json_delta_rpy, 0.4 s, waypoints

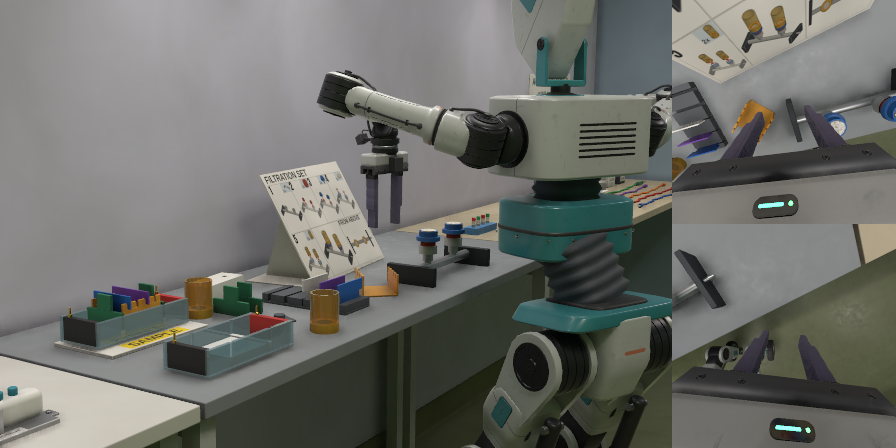R 420 -340 928, 0 0 -100, -17 -98 0, 56. L 466 175 932, 0 0 -100, 27 -96 0, 76. Base. Camera -1387 1507 1281, 83 -53 -15, -54 -84 0

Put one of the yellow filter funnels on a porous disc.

{"right": {"position": {"x": 0.1, "y": 0.1, "z": 0.1}, "rotation": {"roll": -0.1, "pitch": -0.1, "yaw": 0.0}}, "left": {"position": {"x": -19.2, "y": 152.6, "z": -5.9}, "rotation": {"roll": 0.5, "pitch": 0.3, "yaw": 19.9}}, "base": {"forward": 0.0, "left": 0.1, "turn_left": 0.0}}
